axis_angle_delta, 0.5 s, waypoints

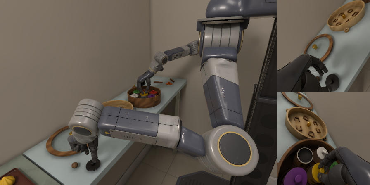R 493 -60 61, 1 0 -100, 79 61 1, 5, tips 16 36 124, 24 57 125, 7 56 125, -10 43 56, -22 42 51. L 394 481 56, 0 0 -100, -93 37 0, 32, tips 15 -23 125, 23 -70 126, 7 -70 125, -10 -40 66, -21 -39 59. Base. Camera 30 731 448, 50 -78 -39, -85 -52 -5

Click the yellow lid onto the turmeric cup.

right position: 0.2 0.0 -0.1; rotation: -0.72 0.68 0.14 0.1; gripper: 0.0; thumb: 0.2 2.1 -0.8; index: -0.3 -1.2 -0.5; middle: -0.1 -0.9 -0.4; ring: 0.0 0.0 0.0; little: 0.1 0.0 0.0
left position: 0.2 0.0 -0.1; rotation: 0.00 1.00 -0.04 0.2; gripper: 3.2; thumb: 0.0 0.0 0.0; index: 0.0 0.0 0.0; middle: 0.0 0.0 0.0; ring: 0.0 0.0 0.0; little: 0.0 0.0 0.0
base: 0.0 0.0 0.0
